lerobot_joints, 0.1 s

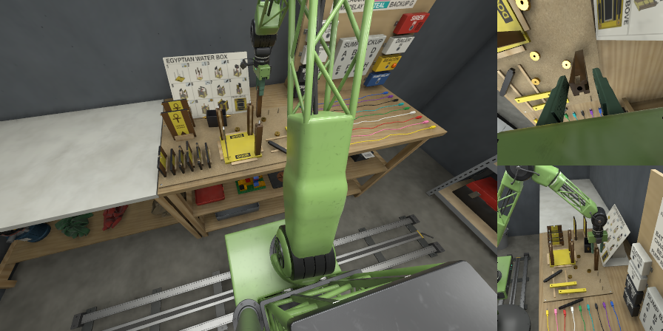R joints 6 26 108 0 47 -96, 766 -74 144, 0 0 -100, 100 0 0, 42. Torso joints 546. Camera 11 176 599, 57 -15 -81, -25 -97 0
{"j1.pos": 6.0, "j2.pos": 25.9, "j3.pos": 107.5, "j4.pos": 0.3, "j5.pos": 46.6, "j6.pos": -96.2, "grip.pos": 41, "t1.pos": 546.1}

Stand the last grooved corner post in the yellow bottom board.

{"j1.pos": 6.0, "j2.pos": 26.7, "j3.pos": 108.6, "j4.pos": 0.3, "j5.pos": 44.6, "j6.pos": -96.2, "grip.pos": 41, "t1.pos": 546.2}
